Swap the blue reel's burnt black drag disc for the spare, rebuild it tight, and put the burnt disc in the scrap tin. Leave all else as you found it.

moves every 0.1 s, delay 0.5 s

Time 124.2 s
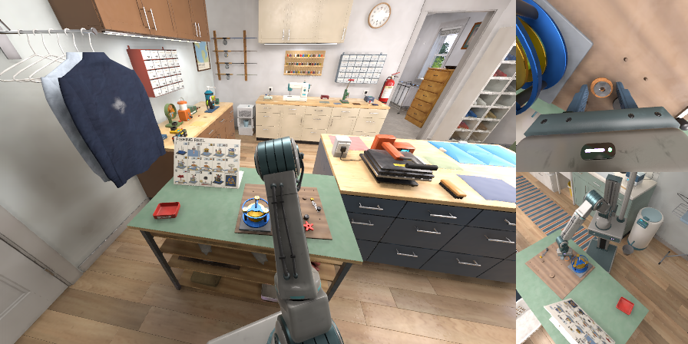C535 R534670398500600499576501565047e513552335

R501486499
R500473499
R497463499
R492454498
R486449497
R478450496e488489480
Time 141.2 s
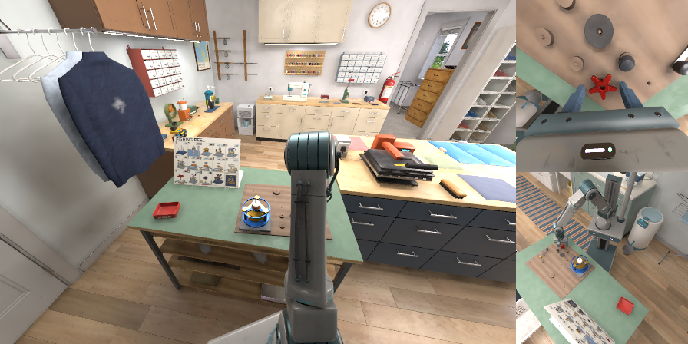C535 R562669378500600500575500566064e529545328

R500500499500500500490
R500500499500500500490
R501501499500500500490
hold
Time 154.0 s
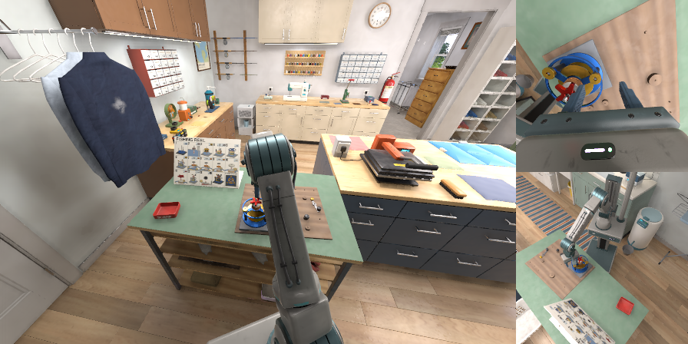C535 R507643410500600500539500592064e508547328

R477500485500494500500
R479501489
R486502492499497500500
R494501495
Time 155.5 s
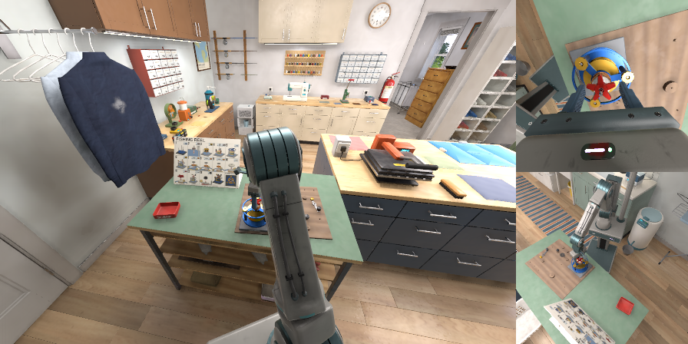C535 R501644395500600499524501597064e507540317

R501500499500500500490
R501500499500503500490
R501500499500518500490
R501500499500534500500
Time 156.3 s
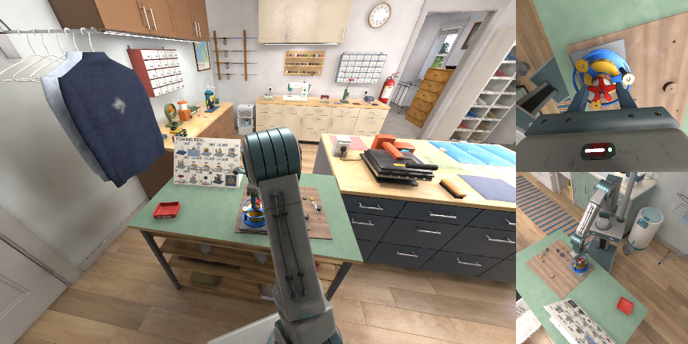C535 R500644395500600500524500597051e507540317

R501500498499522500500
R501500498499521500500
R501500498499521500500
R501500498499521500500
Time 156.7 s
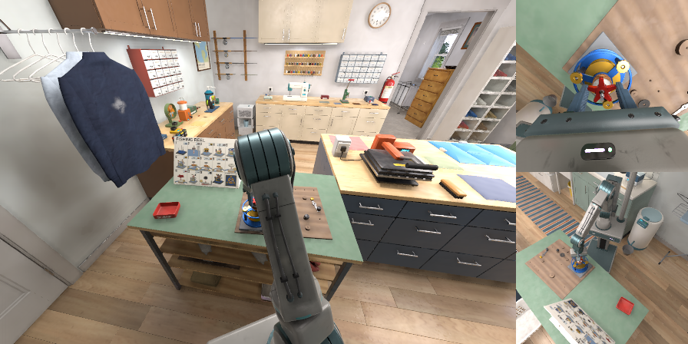C535 R500644395499600500575500567051e504540316

R501500498499522500500
R501500498499520500500e487509507
R500500498500514500500
hold
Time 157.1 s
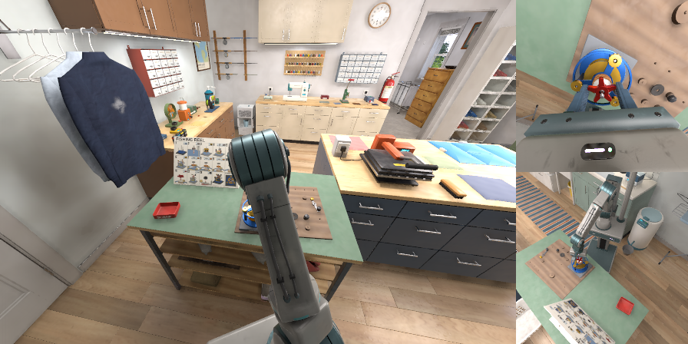C535 R500644395500600500592500540051e501541316

hold
hold
R500500497500508500500
R500501497500514500500
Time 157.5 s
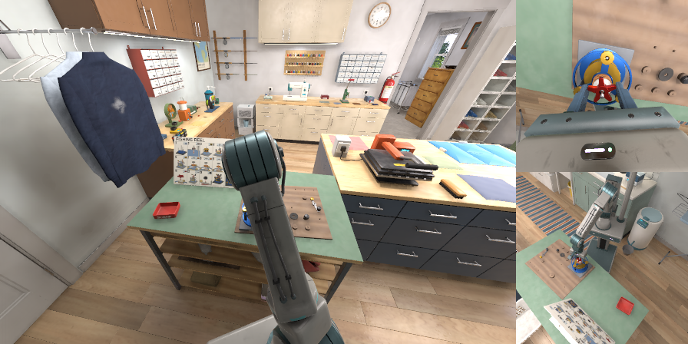C535 R500644395500600500599500514051e499542316

R500501497499512500500
hold
R500501498
hold
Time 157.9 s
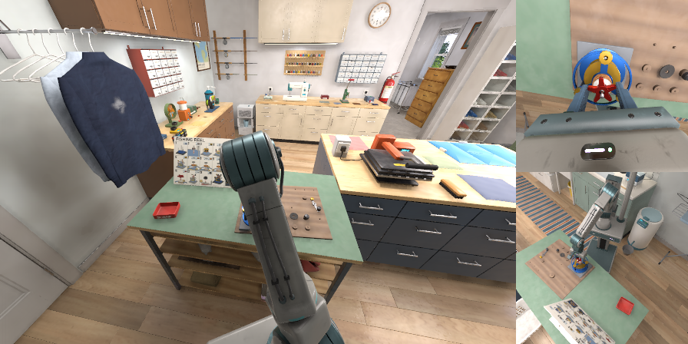C535 R500644395500600500599500511051e498542316

R500501498500501500515
R500501498500501500513
hold
hold
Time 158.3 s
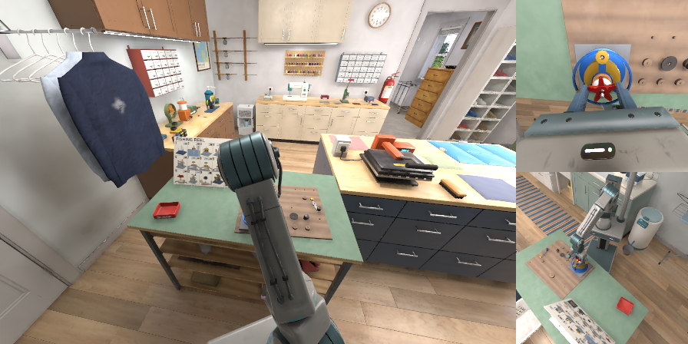C535 R500644395500600500600500500051e497542316

R501499499
R501494499
R501487499
R502477499
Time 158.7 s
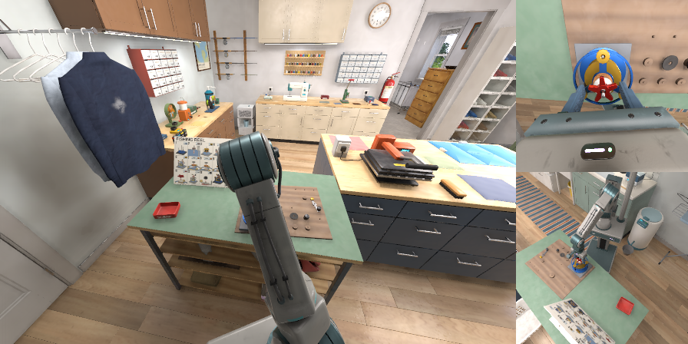C535 R500644395500600500600500499064e497542316

R504471500
R517479504
R532494508500499500500
R545507513500498500500
R552514515500497501471
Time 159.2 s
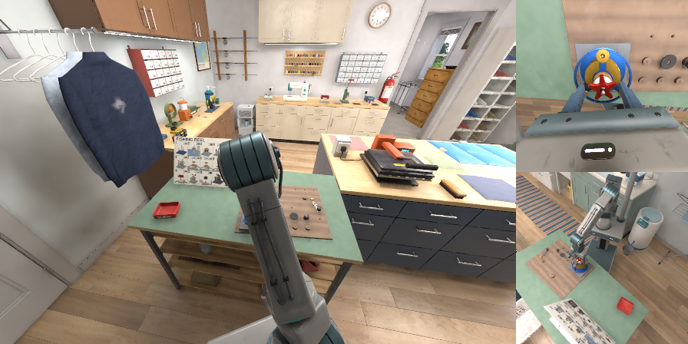C535 R500641395500600500600500499064e497541315

R555518517500497501500
R555519517500497500500
R553519516500497500500
R552519514500497500500e515520529
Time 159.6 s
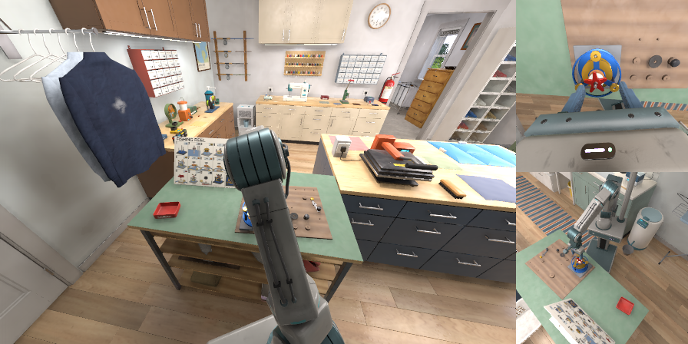C535 R506633397500600500600500499064e502540315

R551518512501497500500e517522530
R549518511
R551520514501498500500
R552522515501497500500
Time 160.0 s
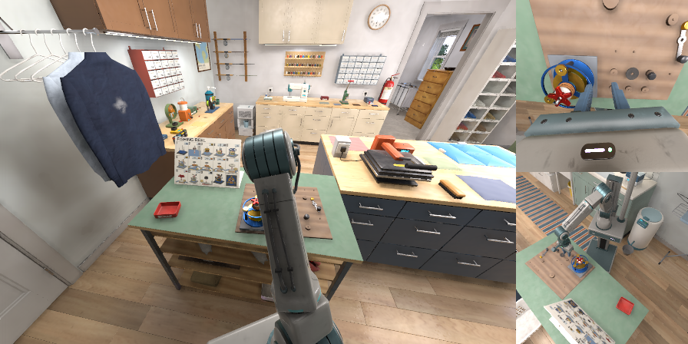C535 R528639404499600499600501504035e509544325

R551522514501497500500
R550522513501497500500
R546523512500497500500
R540522510
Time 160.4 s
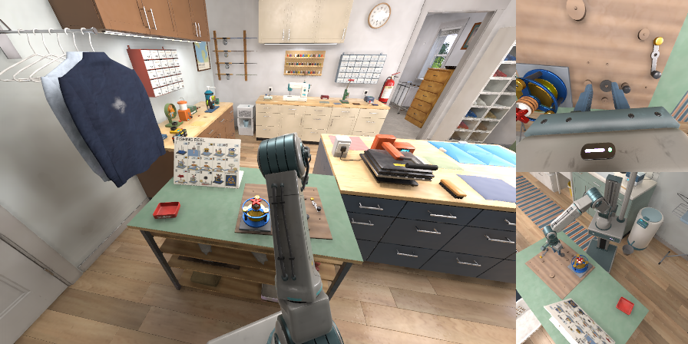C535 R548646409500600499600500507035e517550334

R527517507501499500500
R516512503501499500500
R507507501
hold
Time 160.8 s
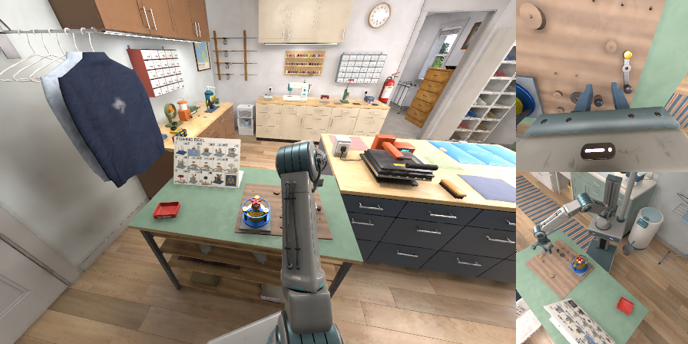C535 R568655415500600500599500512035e529560343

hold
hold
R500506499
R499513500
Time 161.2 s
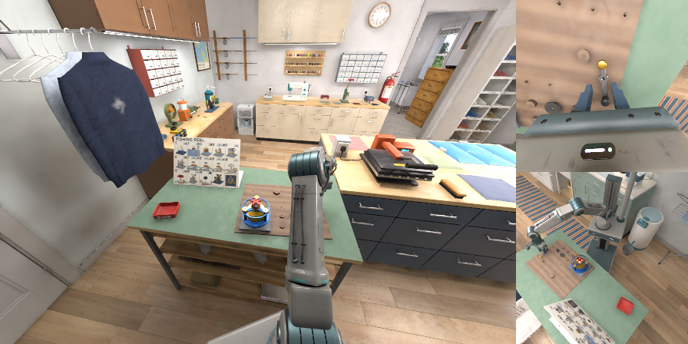C535 R580662418499600499599501514035e537568348

R499520500
R500521500
R501517499e498517510
R500511499
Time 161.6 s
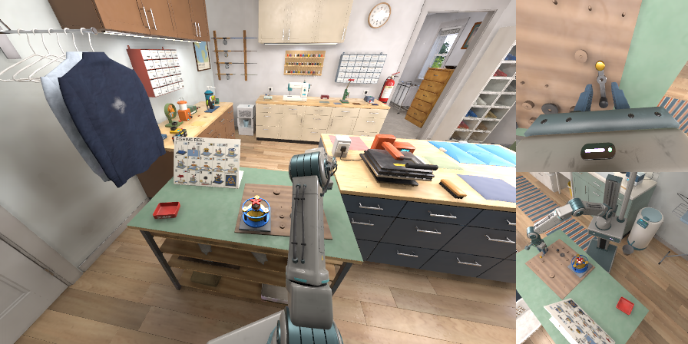C535 R581663418500600499599501514035e538569349

hold
hold
hold
R501501498500500500465
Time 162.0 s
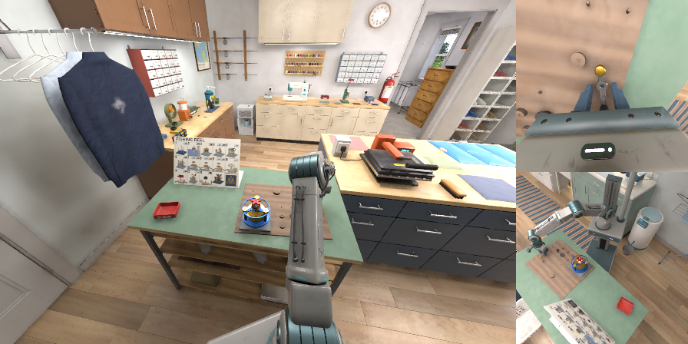C535 R581670419500600499599500514035e538572351

hold
hold
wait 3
R500501499
hold
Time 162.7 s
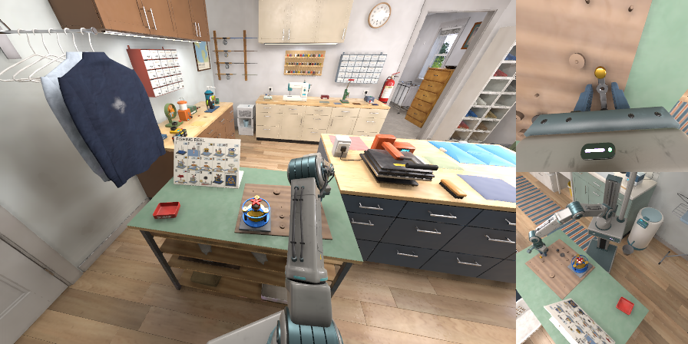C535 R581672419500600500599500514035e537573352

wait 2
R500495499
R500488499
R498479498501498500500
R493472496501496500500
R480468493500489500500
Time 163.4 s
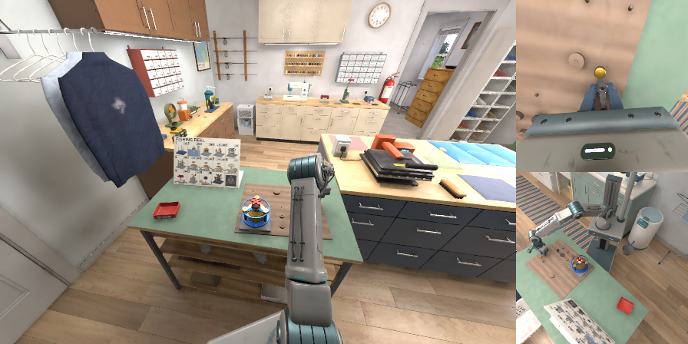C535 R581672418500600499599500514021e538573352

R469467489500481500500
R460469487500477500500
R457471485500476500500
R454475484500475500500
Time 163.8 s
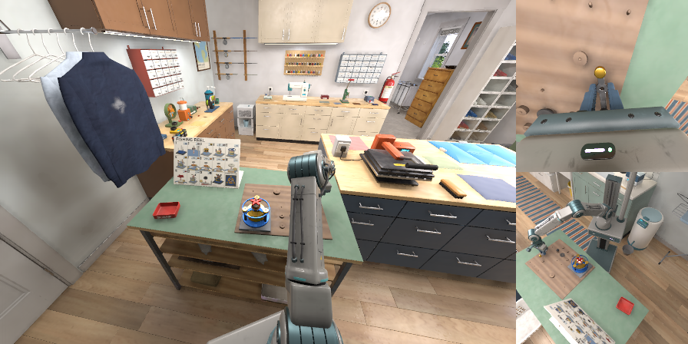C535 R580666418500600500599500516021e537571350

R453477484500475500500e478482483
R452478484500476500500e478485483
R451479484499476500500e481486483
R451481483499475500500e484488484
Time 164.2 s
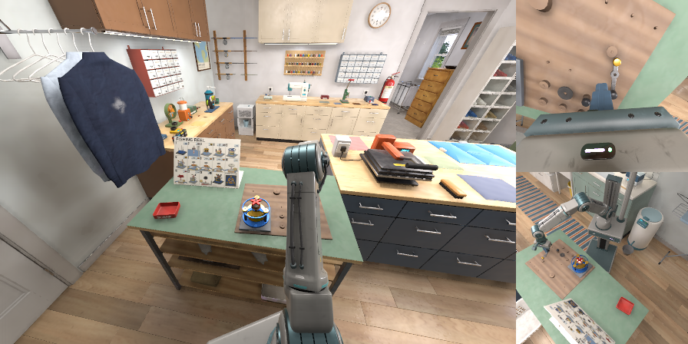C535 R567653414500600500591500541000e531559343

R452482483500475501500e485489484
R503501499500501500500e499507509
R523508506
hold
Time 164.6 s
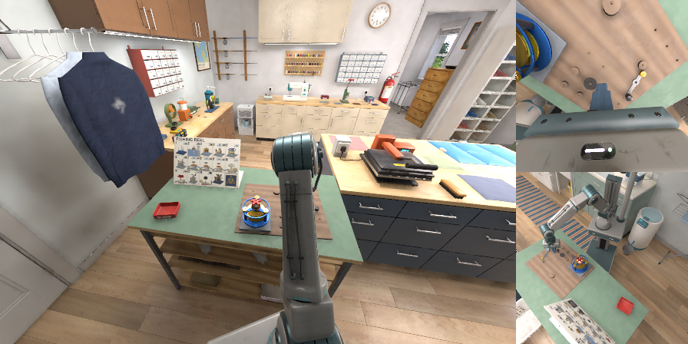C535 R547644409500600500572500569000e523548332

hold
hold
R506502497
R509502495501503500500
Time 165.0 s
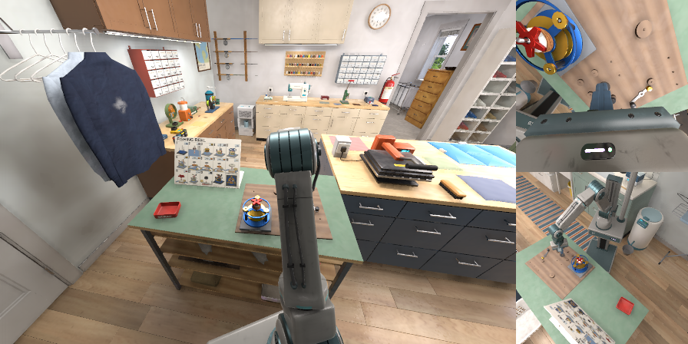C535 R540639407501600500561499579000e520543326

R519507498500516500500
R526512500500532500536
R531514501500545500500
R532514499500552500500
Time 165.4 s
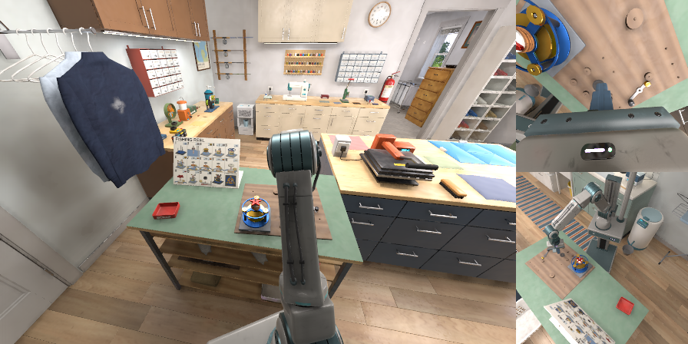C535 R540641407500600499562500578000e519545327

R533514498500554500500
R534516499500554500500
R534517499500554500500e498524524
R534517498500554500500e498526524
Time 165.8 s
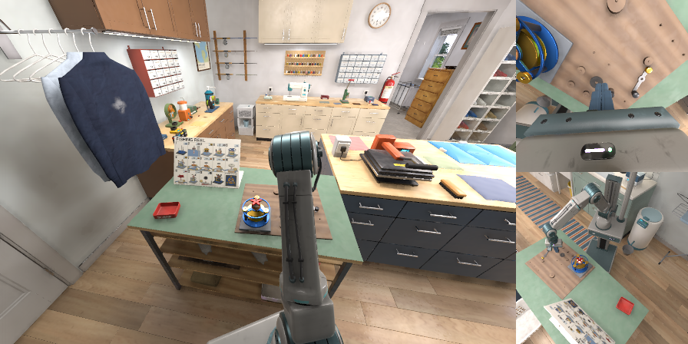C535 R548645406500600500583500556016e521546329

R532517498500554500500
R532517499500553500500
R529518499500549500500
R525517499500543500500
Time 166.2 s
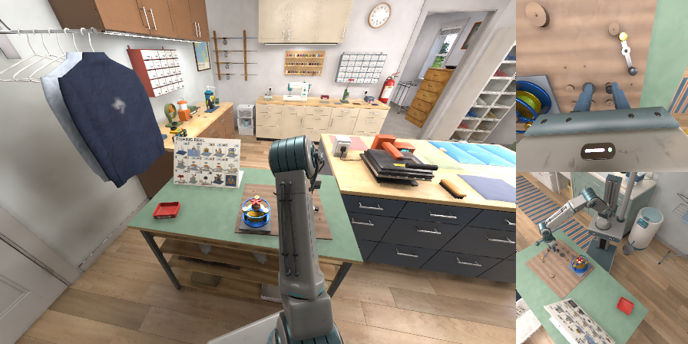C535 R561650406500600500599500484036e522551335

R516514499500532500500
R509510498500520500500
R503505498500509500500
hold
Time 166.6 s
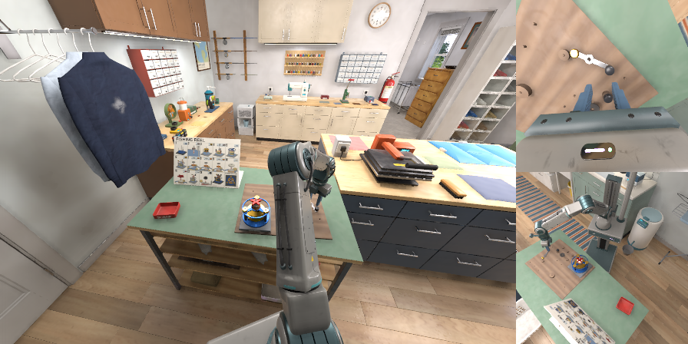C535 R573656406500600500567500426036e522559343

hold
R499506499
R497512498
R498517498
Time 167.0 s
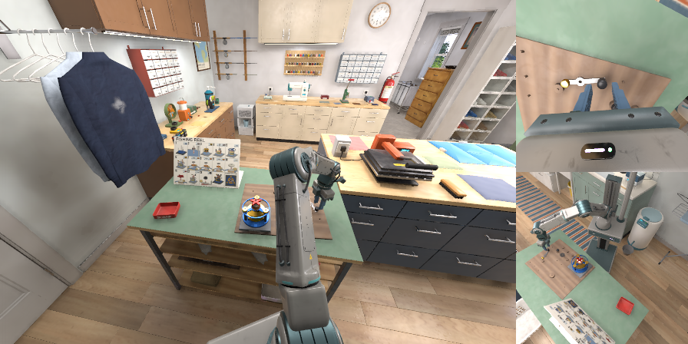C535 R580661406500600500526500403036e524565347

R499517498
R501514499
R501509499
Re497510507
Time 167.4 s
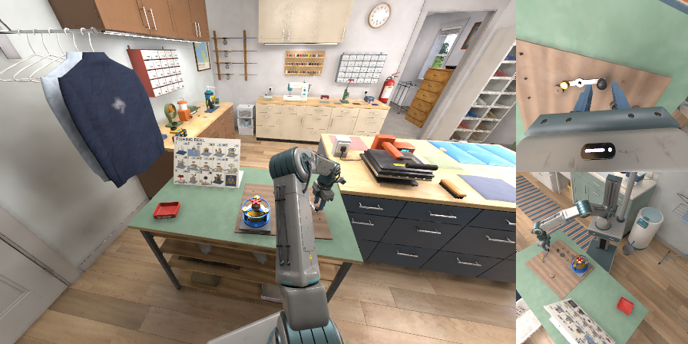C535 R580663406500600500523500403036e524566348

hold
hold
hold
R501500499500501500464
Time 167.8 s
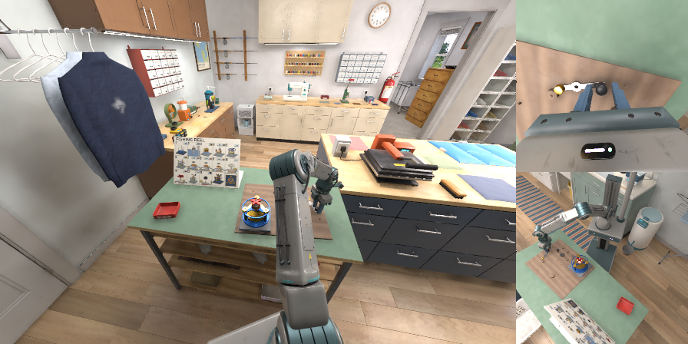C535 R579668405500600500523500403036e524568349

hold
R500501499
hold
hold
hold
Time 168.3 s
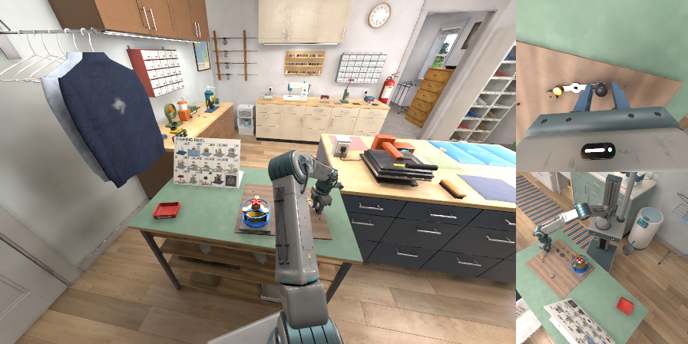C535 R579670405500600500524500403036e524569350

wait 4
R500496499
R499489499500499500500
R495478498501496500500
R489470497501491500500
R477465495500483500500
R467465493500476500500
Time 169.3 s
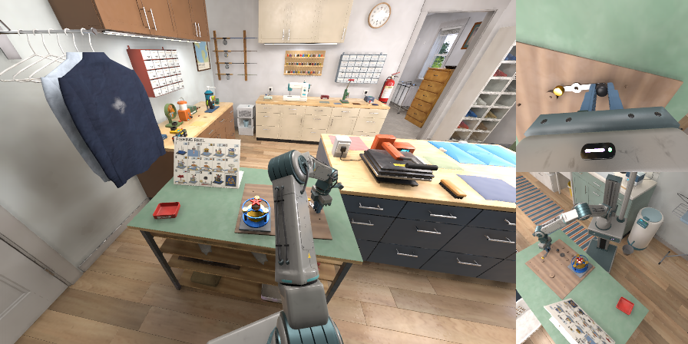C535 R579669406500600500523500403020e523569350

R459468491500473500500
R457471490500472500500
R456474491500472500500
R455475491500472500500e482486479
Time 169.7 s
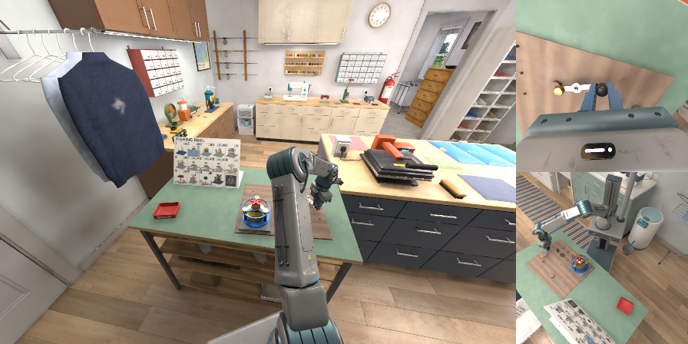C535 R578664405500600501526501404020e522564346

R454477490500472500500e482488480
R453478490500472500500
R453480490500472500500
R453481490500472500500
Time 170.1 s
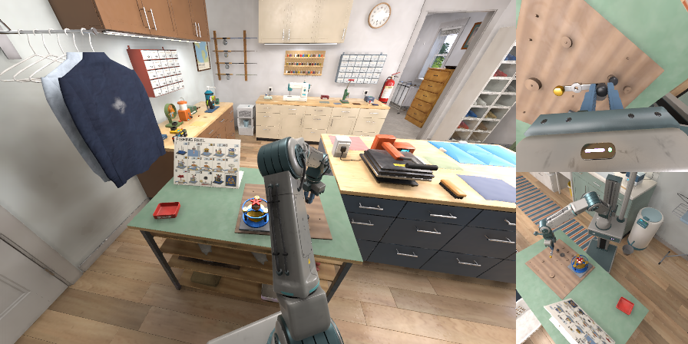C535 R562649402500600500561500420020e515553336

R453483490500473500500
R454486490500474500500
R460491491500480501500
R468495493500486501500
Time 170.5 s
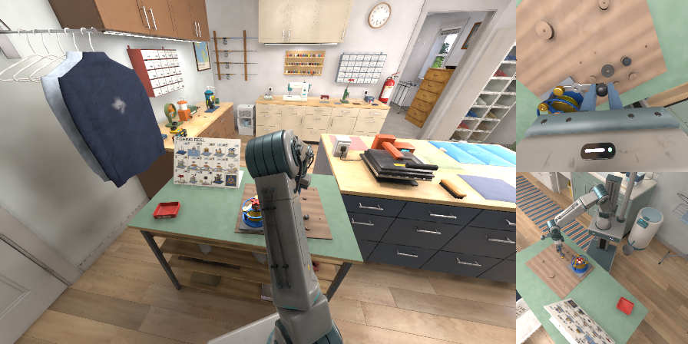C535 R543639399500600501587500450020e509544324

R479501495
R488504496
R496504498
R500501499500500500500
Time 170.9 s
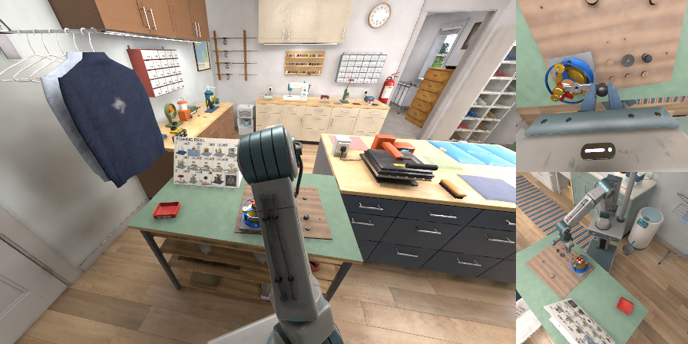C535 R523632396501600501599499487020e506538314

hold
hold
hold
hold
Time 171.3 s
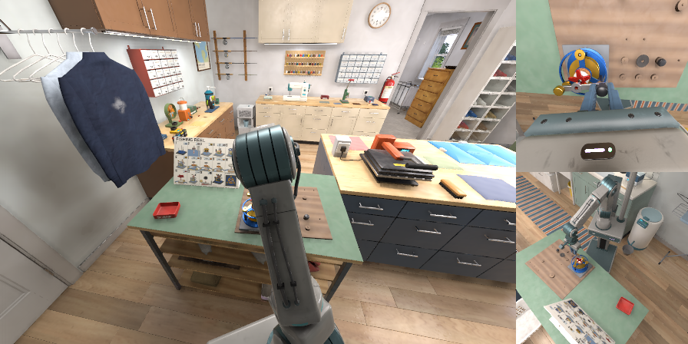C535 R513631394500600501600500500020e504537311

hold
R502500499
hold
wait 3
R501502499
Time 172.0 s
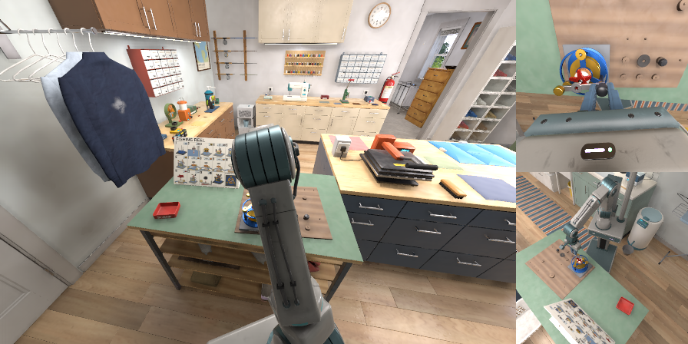C535 R513631394500600500600500500020e504537311

R502505499
R502507499
R501506499
R500506499
R501506498
R501507498
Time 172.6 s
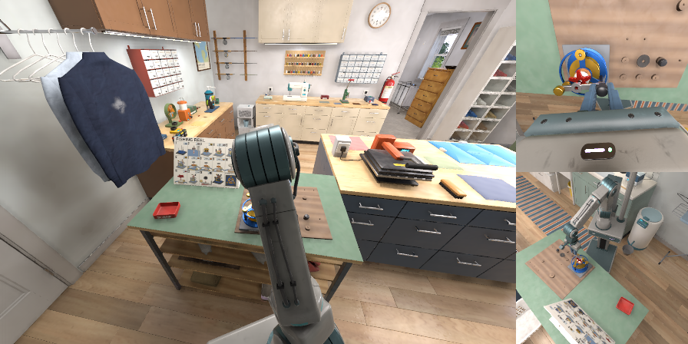C535 R513632394500600500600500500020e504537311

R501506499
R501506499
R501506499
R501506499
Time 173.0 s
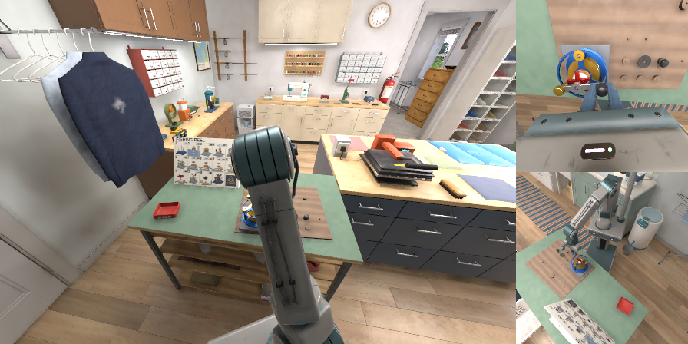C535 R513634395500600500600500500020e504538312

hold
hold
R501501499500500500515
R501501499500500500514
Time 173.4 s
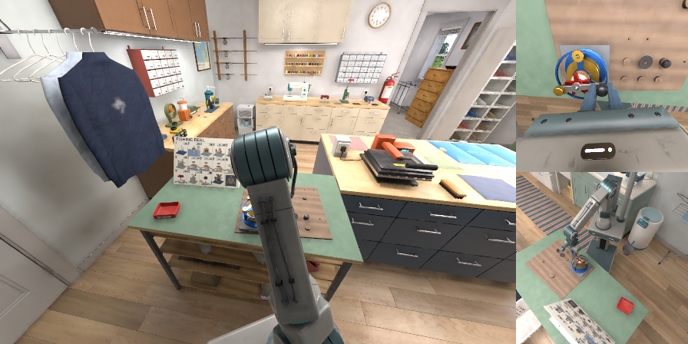C535 R513637394500600500600500500020e504539313

hold
R501496499
R501489499
R504480498501498500500
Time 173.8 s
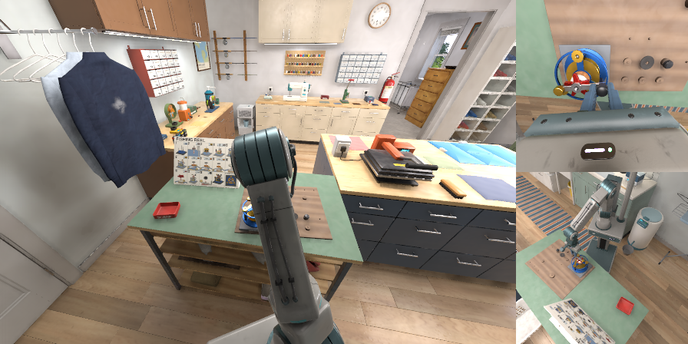C535 R513638395500600500600500500021e503539314

R509474498501495500500
R523481498503484500500e508498500
R540496498505469500503
R552513497506458499500
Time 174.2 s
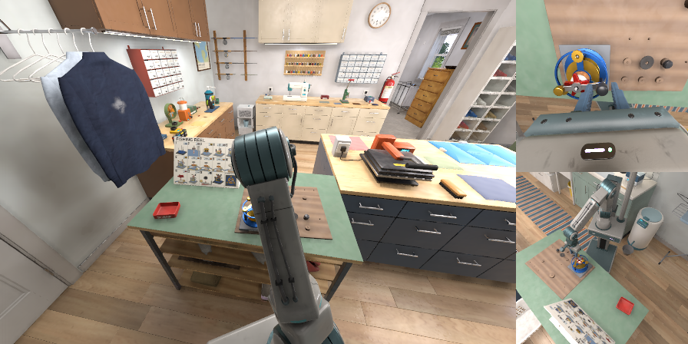C535 R513637395500600500600500500034e504539314

R555522497507454498496
R553529497508454497500
R551531497509454496500
R549533496509453495500
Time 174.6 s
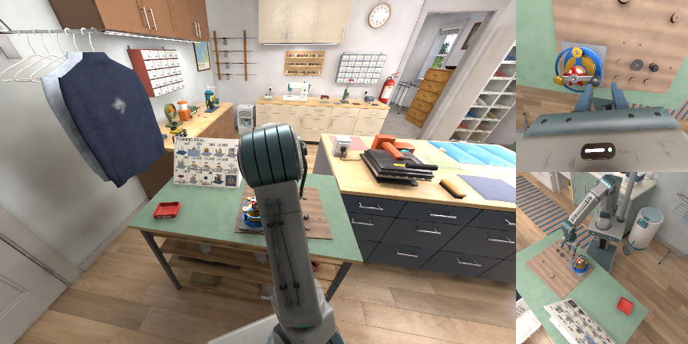C535 R519629394500600503599500515034e507536310

R547535497509453494500
R543537498509456493500
R538536498508459492500
R527530498507468493500
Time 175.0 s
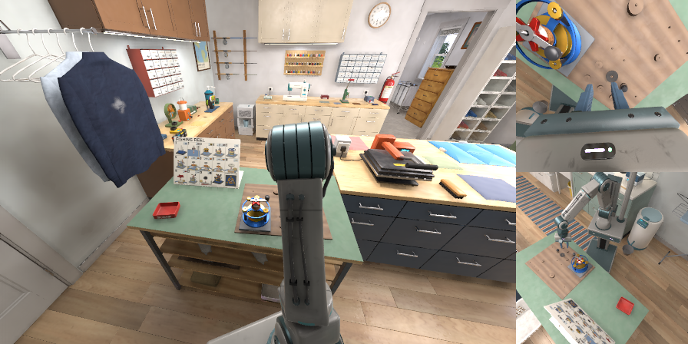C535 R540638393498599512570493571033e518535311

R516522498505479495500
R507512498503489497500
hold
hold
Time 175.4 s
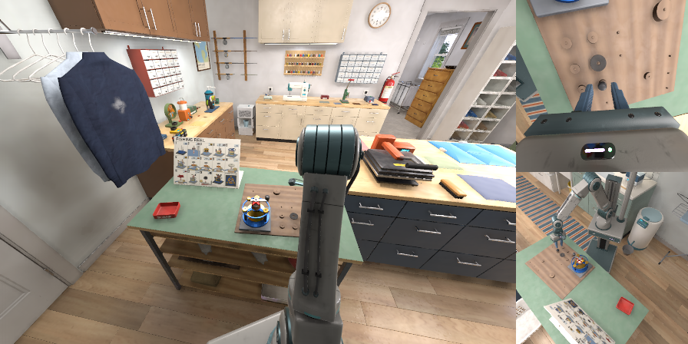C535 R556651392496598521521481596033e532537316

hold
R500507500499500502500
R500514501499499503500
R500519503e504514520
